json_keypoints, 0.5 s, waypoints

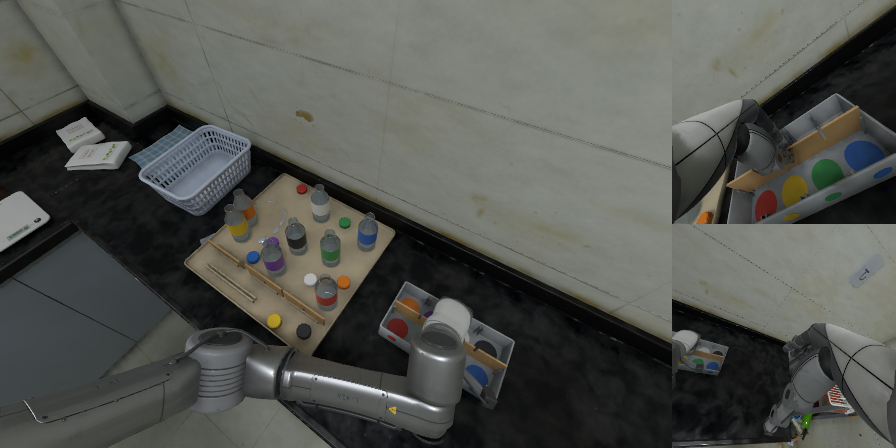R 631 -152 1206, 0 0 -100, 100 0 0, 104, tips 9 -10 133, 25 112 135, 7 113 135, -11 113 131. L 745 108 814, 13 4 -99, -92 -37 -13, 0, tips 17 -43 134, 18 -57 135, 7 -49 67, -11 -47 60. Base. Camera 451 71 1470, 33 50 -80, 81 -58 -3
{"right": {"points": [631.7, -152.4, 1326.1, 569.5, -152.4, 1206.2, 693.2, -152.4, 1205.9], "thumb": [8.8, -9.9, 133.1], "index": [24.9, 112.2, 134.9], "middle": [6.5, 112.7, 135.3], "ring": [-11.4, 113.1, 131.4]}, "left": {"points": [730.2, 103.2, 933.1, 736.1, 104.2, 812.9, 754.5, 111.6, 815.5], "thumb": [17.4, -43.3, 133.6], "index": [17.8, -56.8, 135.2], "middle": [6.6, -48.6, 67.5], "ring": [-10.7, -46.7, 60.2]}, "base": [0.0, 0.0, 0.000]}

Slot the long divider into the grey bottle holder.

{"right": {"points": [631.5, -152.3, 1326.2, 569.3, -152.3, 1206.3, 693.0, -152.2, 1206.0]}, "left": {"points": [730.4, 103.4, 916.9, 736.5, 104.2, 796.6, 754.9, 111.6, 799.3], "thumb": [16.4, -62.3, 125.6], "index": [21.2, -37.2, 125.6], "middle": [6.6, -48.5, 67.2], "ring": [-10.7, -46.8, 60.2]}, "base": [-0.1, 0.0, 0.000]}
